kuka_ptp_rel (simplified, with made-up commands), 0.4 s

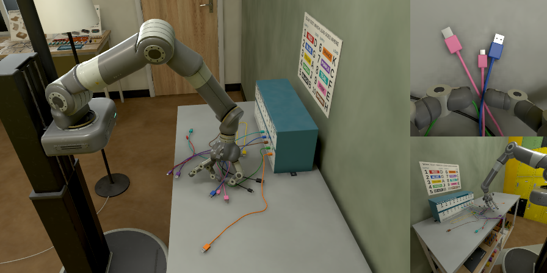R joints 18 56 25 100 144 -54 79, 571 -50 30, -13 -22 -97, -90 44 2, 12, tips 0 -19 157, 30 125 157, 0 16 160, -30 122 159. Torso joints 890. Base. Camera 510 -1015 893, 0 83 -55, 100 -4 -5

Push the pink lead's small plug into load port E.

PTP_REL {A1 1.01, A2 -0.30, A3 -0.43, A4 1.63, A5 -1.86, A6 1.65, A7 -1.14}
GRIP(14.0)
SET_thumb({thumb_x 0.0, thumb_y -1.1, thumb_z -0.4})
